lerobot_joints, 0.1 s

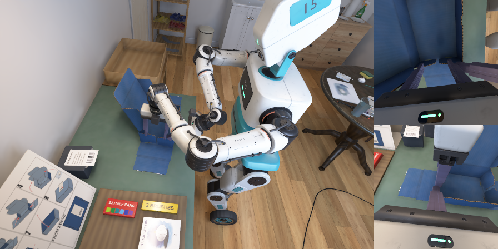R joints 100 -17 -106 96 57 -91 120, 436 136 86, 71 -2 -71, -3 -100 0, 0. L joints 93 30 -91 89 91 -89 -32, 508 126 82, 4 -1 -100, -100 3 -4, 80. Torso joints 350. Base. Camera 398 709 826, -3 -67 -74, -99 -8 11
{"right_j1.pos": 99.6, "right_j2.pos": -17.4, "right_j3.pos": -106.4, "right_j4.pos": 95.8, "right_j5.pos": 56.8, "right_j6.pos": -90.7, "right_j7.pos": 119.6, "right_grip.pos": 0, "left_j1.pos": 92.7, "left_j2.pos": 29.5, "left_j3.pos": -91.1, "left_j4.pos": 88.8, "left_j5.pos": 90.7, "left_j6.pos": -88.5, "left_j7.pos": -32.5, "left_grip.pos": 62, "t1.pos": 349.9, "forward.pos": 0.0, "left.pos": 0.0, "turn_left.pos": 0.0}

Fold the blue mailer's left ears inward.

{"right_j1.pos": 98.9, "right_j2.pos": -17.2, "right_j3.pos": -106.8, "right_j4.pos": 95.5, "right_j5.pos": 57.1, "right_j6.pos": -89.8, "right_j7.pos": 119.3, "right_grip.pos": 0, "left_j1.pos": 91.3, "left_j2.pos": 28.6, "left_j3.pos": -91.8, "left_j4.pos": 86.5, "left_j5.pos": 91.5, "left_j6.pos": -88.8, "left_j7.pos": -34.0, "left_grip.pos": 62, "t1.pos": 348.4, "forward.pos": 0.1, "left.pos": 0.0, "turn_left.pos": 0.0}
